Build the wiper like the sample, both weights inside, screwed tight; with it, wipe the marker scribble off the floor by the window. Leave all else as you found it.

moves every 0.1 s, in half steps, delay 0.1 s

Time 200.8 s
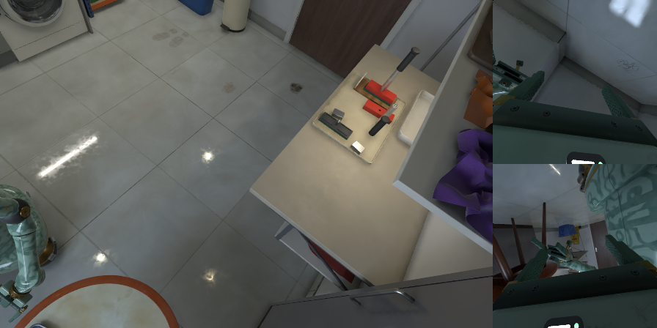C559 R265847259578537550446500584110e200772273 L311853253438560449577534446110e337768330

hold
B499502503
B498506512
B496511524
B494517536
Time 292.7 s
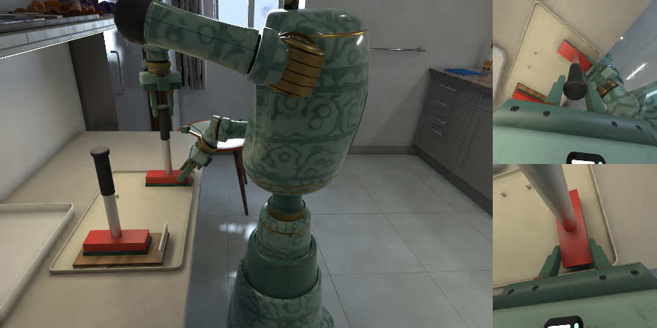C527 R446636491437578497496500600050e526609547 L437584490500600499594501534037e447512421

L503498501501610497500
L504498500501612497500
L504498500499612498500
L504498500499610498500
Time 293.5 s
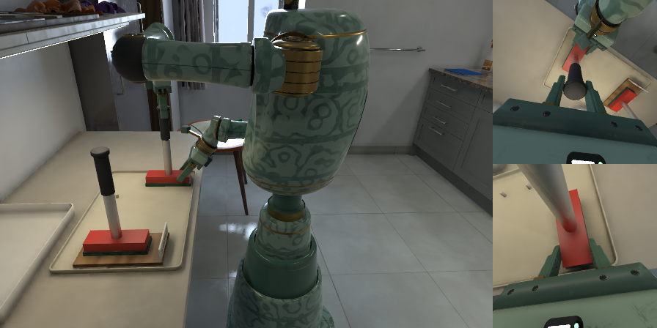C527 R446636491437578497496500600050e526609547 L437584490499600500526500403037e445530418

L504498500497610499500
L504498500497610499500
L504498499499612498500
L502500499499612498500
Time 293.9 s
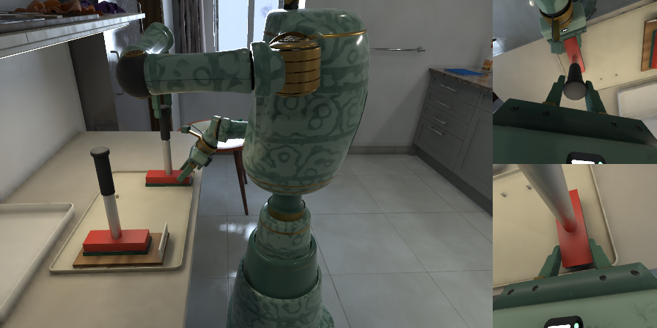C527 R446636491437578497496500600050e526609547 L437584490500600500446500416037e445538419

L503498501500612500500
L504498500500610500500
L504498500500610500500e510542513
L502498499500612500500
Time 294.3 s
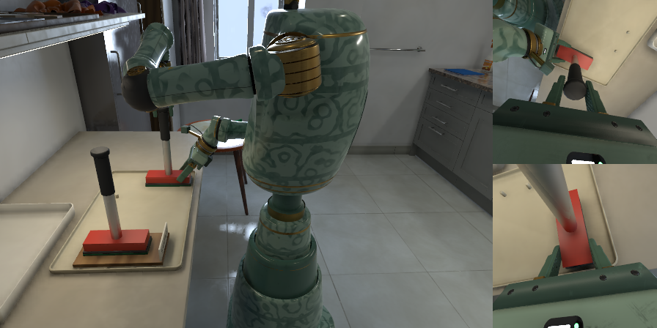C527 R446636491437578497496500600050e526609547 L437584490500600500401500484037e446546421

L502498499500596500511
L503498501500518500500
L503498501500436500500
L500500500500396500500e492468490
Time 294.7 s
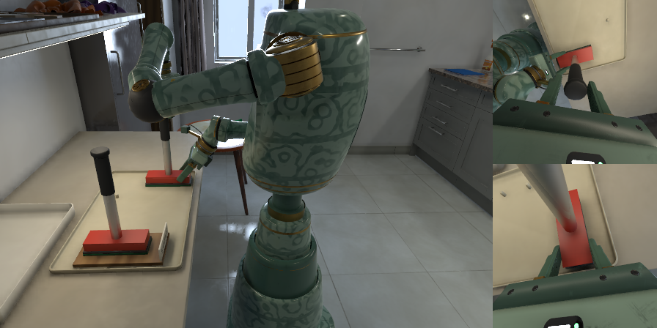C527 R446636491438578497496500600050e526609547 L437584490500600500407500538048e448552423

L500500500502388499500
L500500500502390499500
L500498500500390500500
L500498500500390500500
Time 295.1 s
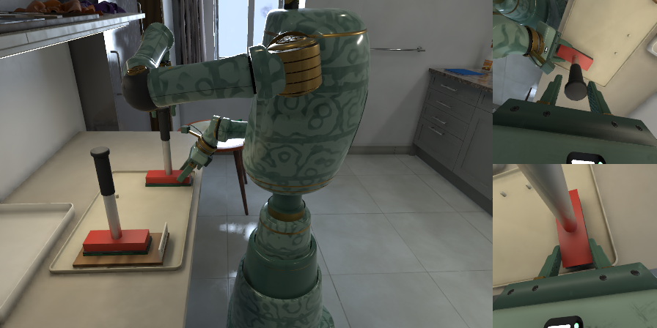C527 R446636491438578497496500600050e526608547 L438584490500600500408500460048e446544420

L500500500500390500500e496464495
L500500500500390500500
L500498500500390500500
L500498500500390500500
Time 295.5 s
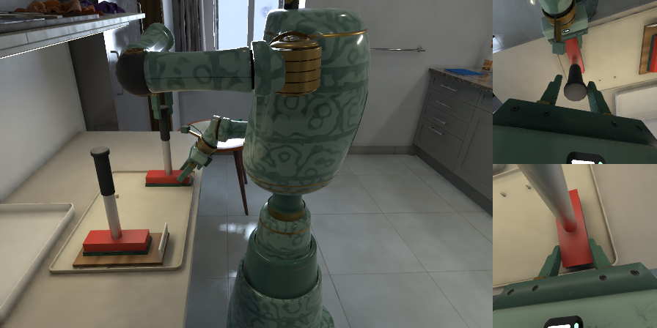C527 R446636491438578497496500600050e526608547 L438584490500600499468499405048e445535419

L500498500500390500500
L499500498501390502500
L500500500501388502500
L500498500500390500500e503466503
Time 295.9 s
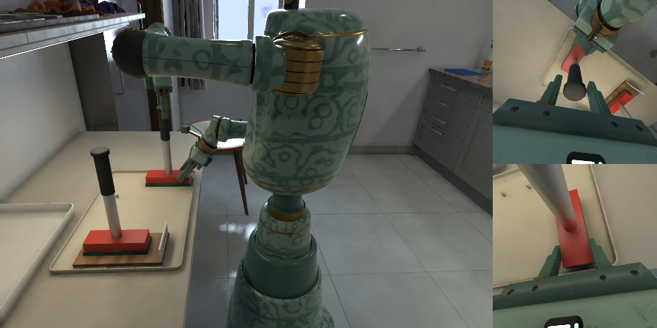C527 R446636491438578497496500600050e526608547 L437584490500600499549500413048e445526419

L500498500500390500500
L502500499502390499500
L502498499502390499500
L500498500500390500500
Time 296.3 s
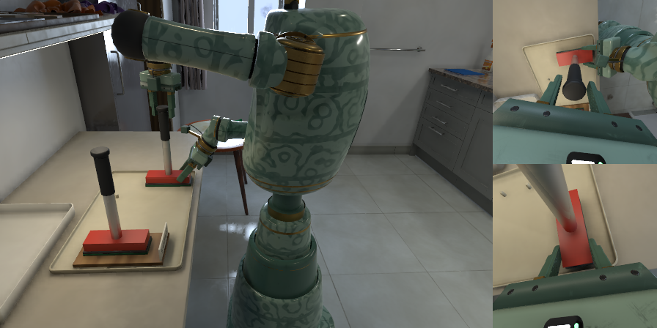C527 R446636491438578497496500600050e526609547 L438584490500600500597500478048e446518419

L500500500500390500500
L500500500500390500500
L500498500500390500500
L500498500500390500500
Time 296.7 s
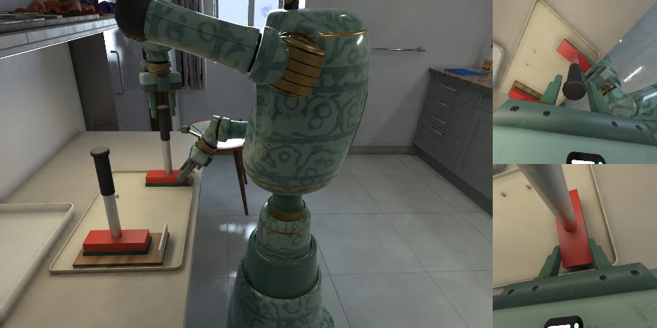C527 R446636491438578497496500600050e526609547 L438584490500600500582500557048e448509422

L500500500500390500500
L500500500502390499500
L500498500500398500500
L500498500500436500500
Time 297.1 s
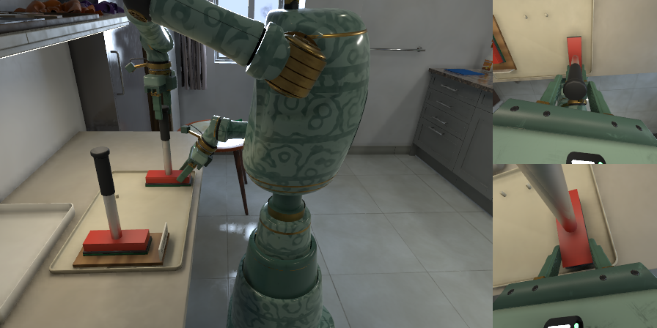C527 R446636491438578497496500600050e526609547 L438584490500600500513500599048e452500426

L500498500501476502500
hold
L500500500
L501500502500510500460
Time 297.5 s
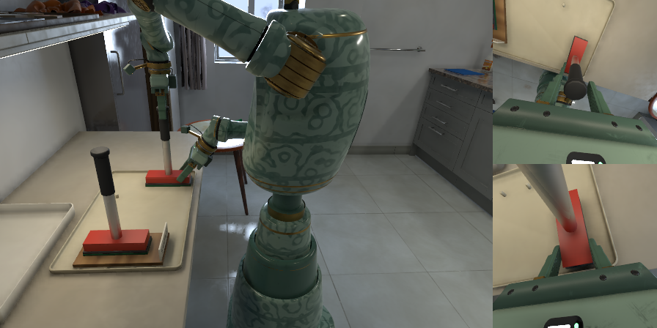C527 R446636491438578497496500600050e526609547 L437584490500600500483500599048e454497427

L501500502499548498460
L500500500499588498460e484530481
L500500500500608500490
L500500500500612500490
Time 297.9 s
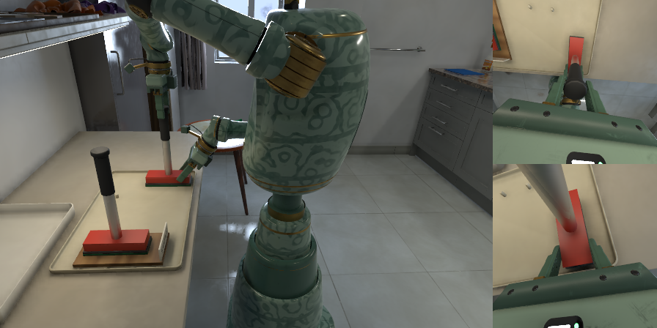C527 R446636491438578497496500600050e526609547 L438584490500600500518500598037e452500425

L500500500500610500490
L500500500500610500500
L502500499500610500500
L503500501500610500500
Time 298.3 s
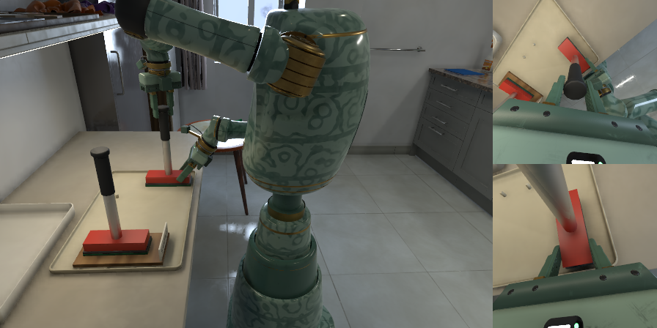C527 R446636491438578497496500600050e526608547 L437584490500600500585500553037e448510421

L503500501500610500500
L503500501499612498500
L503500501499612498500
L503500501499610498500
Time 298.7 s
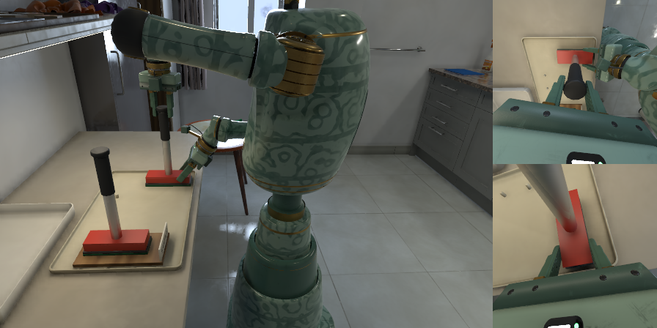C527 R446636491437578497496500600050e526608547 L437584490500600500596500473037e446519419

L504500500499610498500
L504500500499610498500
L504500500499610498500
L504500500499610498500
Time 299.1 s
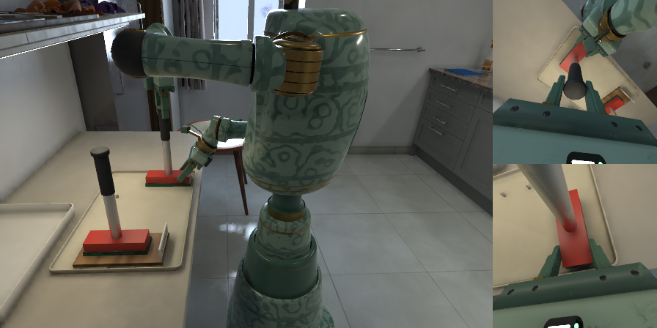C527 R446636491437578497496500600050e526608547 L437584490500600500545500411037e445528418

L504500500499612498500
L504500500499612498500
L504500500500610500500
L504500500500610500500
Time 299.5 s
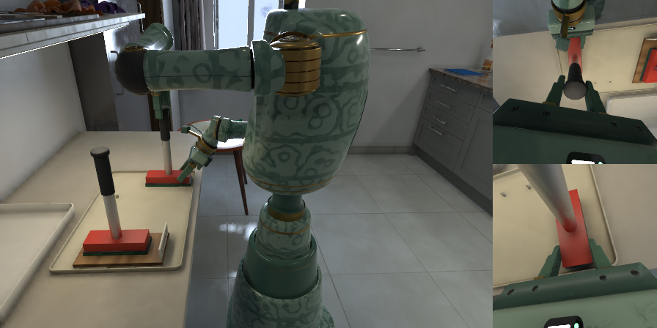C527 R446636491437578497496500600050e526608547 L437584490500600500464500407037e445536419

L504500500500612500500
L504500500499612498500e507542512
L504500500500612500500
L504500500500612500500
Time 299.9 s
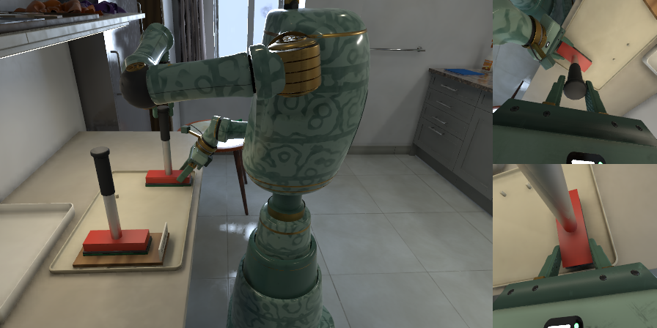C527 R446636491437578497495500600050e526608547 L437584490500600500407500464037e446545420

L502500499499610498500
L503498501499596498511e510534515
L503498501500518500500
L502500499500434500500
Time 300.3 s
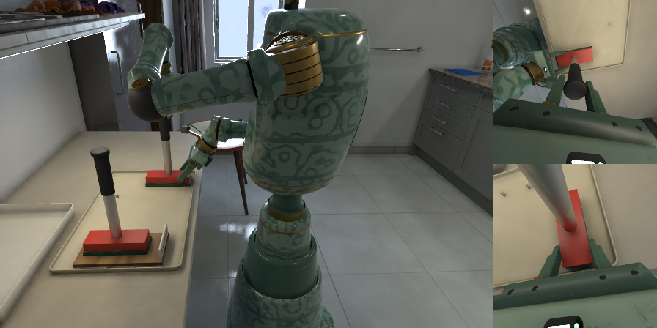C527 R446636491438578497496500600050e526609547 L437584490500600500409500541048e448552423

L500500500500396500500
L500500500500390500500
L500500500500390500500e492464490
L500498500502390499500
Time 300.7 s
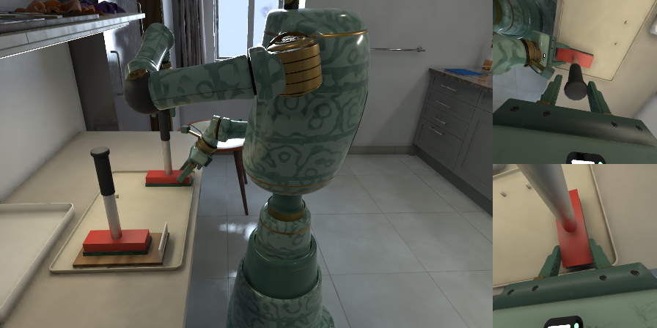C527 R446636491438578497496500600050e526609547 L438584490500600499402500480048e446546421

L502498499502390499500
L502498499500390500500
L500500500500390500500
L500500500500390500500e499466496
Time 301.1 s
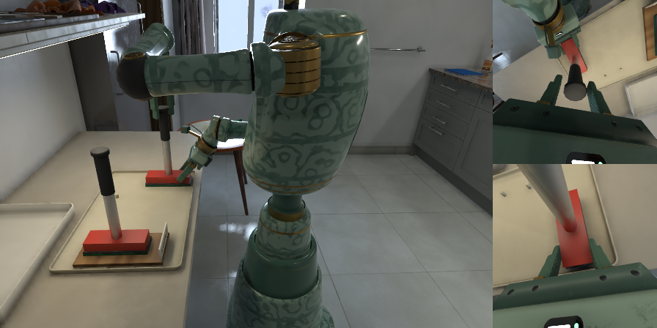C527 R446636491438578497496500600050e526609547 L438584490500600500449500414048e445537419

L500498500500390500500
L500498500500388500500
L500500500500388500500
L500500500500390500500
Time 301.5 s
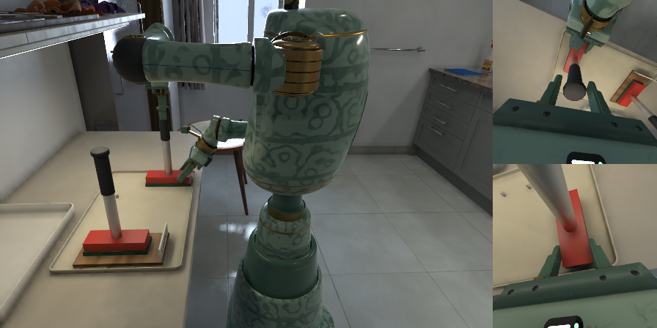C527 R446636491438578497496500600050e526609547 L438584490500600499530499405048e445529419

L500498500500390500500
L500498500500390500500
L500500500500390500500
L500500500500390500500
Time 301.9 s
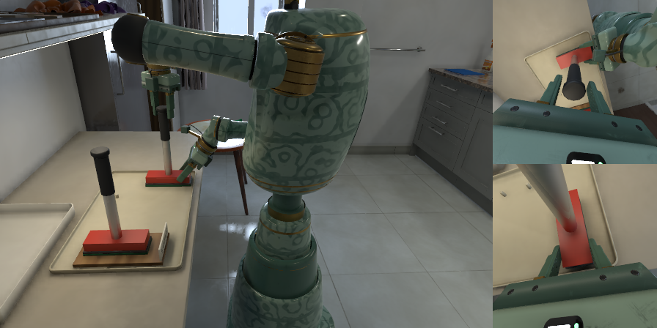C527 R446636491438578497496500600050e526609547 L438584490500600499591499458048e446519419

L500498500500390500500
L500498500501390502500
L500500500501390502500
L500500500502390499500
